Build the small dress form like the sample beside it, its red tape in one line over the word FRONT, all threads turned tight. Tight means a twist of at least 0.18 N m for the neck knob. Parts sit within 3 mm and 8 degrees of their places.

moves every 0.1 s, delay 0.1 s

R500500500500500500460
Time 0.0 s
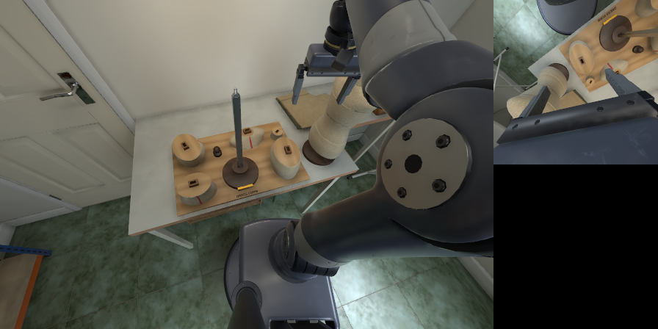C558 R547578348500600500400500500110e538525264

R503497501501500500460
R507493504501500500460
R513487507502500500460
R519482511504500500467
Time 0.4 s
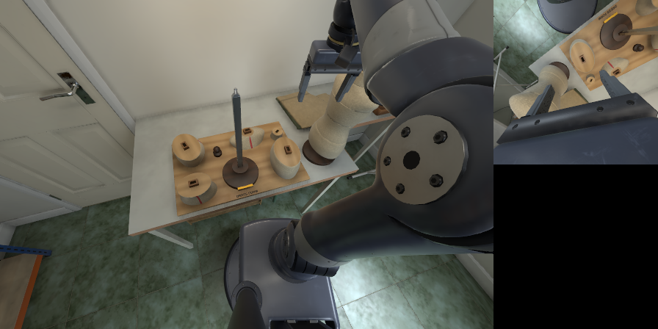C558 R550575350500600502400500500082e538525266

R519481511504500500500
R516485509503500500500
R511491506
hold
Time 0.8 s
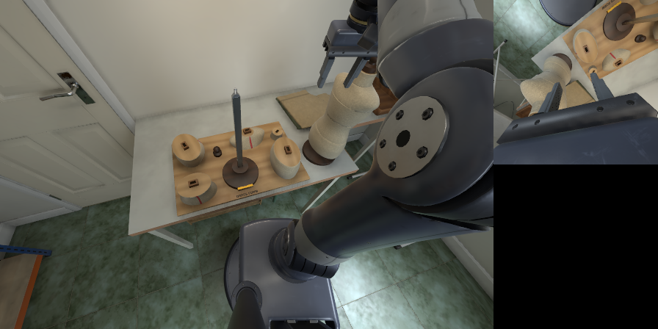C558 R557569354500600506400500500058e539525268

R501499500
hold
hold
B499502499
B495508498
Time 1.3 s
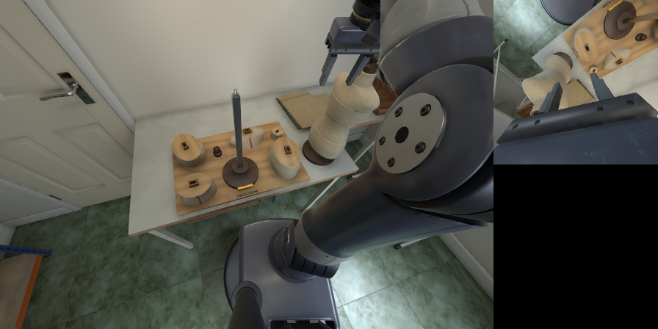C558 R557569354500600506400500500058e539525269

B489516496
B484525494
B480532493
B476538491
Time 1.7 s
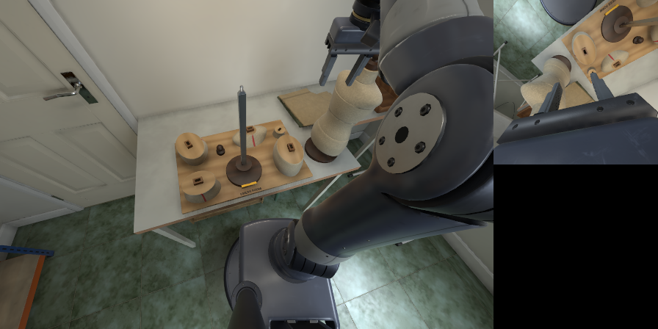C558 R557569354500600506400500500058e537525268

B472544489
B469549488
B467553487
B465556486
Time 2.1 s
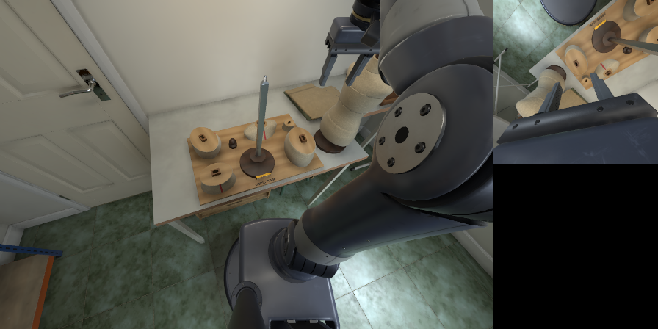C558 R557569354500600506400500500058e536525267

B464557486
B464557486
B465556486
B466555487
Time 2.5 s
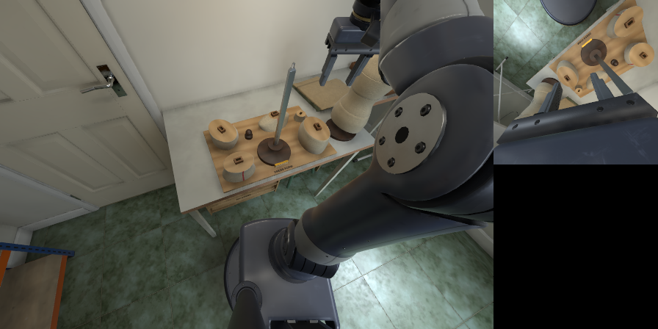C558 R557568354500600506400500500058e536525267

B467552488
B470548488
B473542489
B477536491
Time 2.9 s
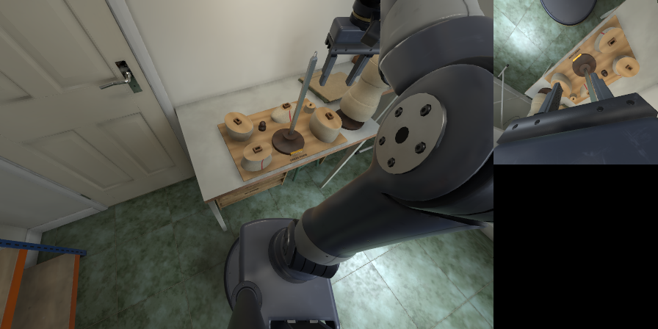C558 R557568354500600506400500500058e540525269

B482529493
B486522495
B491514497
hold
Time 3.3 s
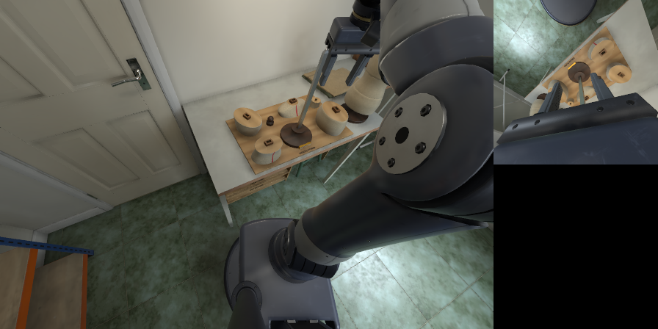C558 R557568354500600506400500500058e539525269

hold
hold
hold
hold
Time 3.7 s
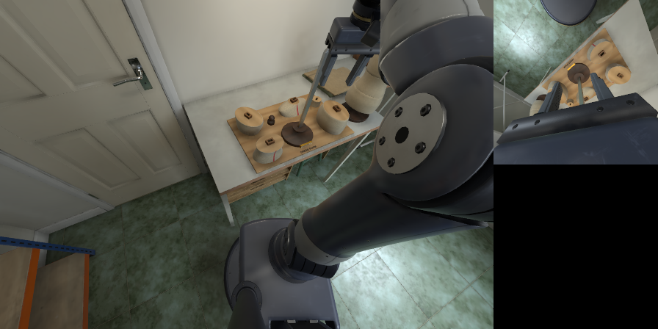C558 R557569354500600506400500500058e539525269

R505504504502499500500
R512510510504498500500
R519517517506497500500
R525522522509495500500
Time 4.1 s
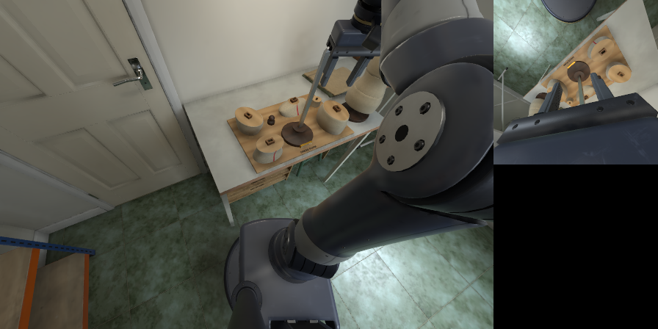C558 R561572357500599510400500498058e540525271

R530526526511494501500
R533528529511494501500
R534530531512494501500
R534530531512494501500
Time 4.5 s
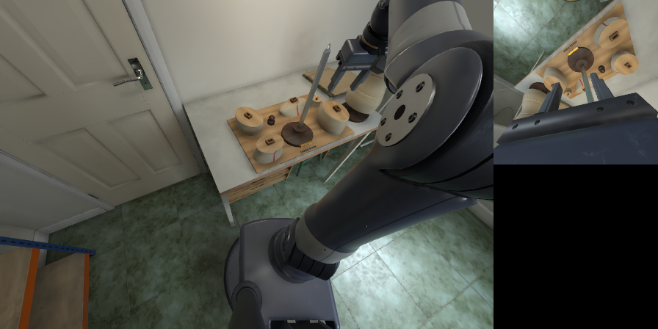C558 R574583369497597525401500489058e544526277

R533530530512495501500
R533531531512495502500
R532531531512495502500
R532531531513495502500
